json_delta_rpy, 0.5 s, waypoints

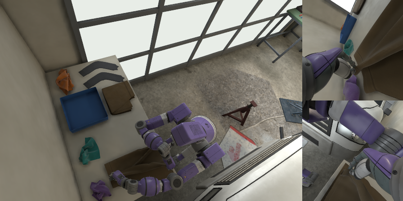R 343 76 111, -9 0 -100, 2 100 0, 0, tips 16 46 122, 24 55 125, 4 54 124, -13 50 122. L 747 -62 67, 50 -9 -86, 2 100 -9, 0, tips 16 -47 121, 24 -59 126, 4 -49 121, -12 -50 122. Base. Camera 729 39 1469, -36 -32 -87, -83 54 15

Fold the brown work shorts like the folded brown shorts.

{"right": {"position": {"x": 3.2, "y": 27.0, "z": -49.7}, "rotation": {"roll": -9.7, "pitch": -0.1, "yaw": -1.7}, "thumb": {"thumb_x": 4.5, "thumb_y": 27.1, "thumb_z": -15.7}, "index": {"index_x": -4.5, "index_y": -17.5, "index_z": -8.1}, "middle": {"middle_x": 0.6, "middle_y": -8.4, "middle_z": -4.4}, "ring": {"ring_x": 0.0, "ring_y": 0.7, "ring_z": -0.1}}, "left": {"position": {"x": 2.2, "y": 19.1, "z": -23.1}, "rotation": {"roll": -6.6, "pitch": 0.0, "yaw": 0.0}, "thumb": {"thumb_x": 3.1, "thumb_y": -24.5, "thumb_z": -14.7}, "index": {"index_x": -4.1, "index_y": 24.0, "index_z": -10.8}, "middle": {"middle_x": 0.2, "middle_y": 2.1, "middle_z": -1.0}, "ring": {"ring_x": 0.0, "ring_y": -0.4, "ring_z": 0.0}}, "base": {"forward": 0.0, "left": -0.1, "turn_left": 0.0}}
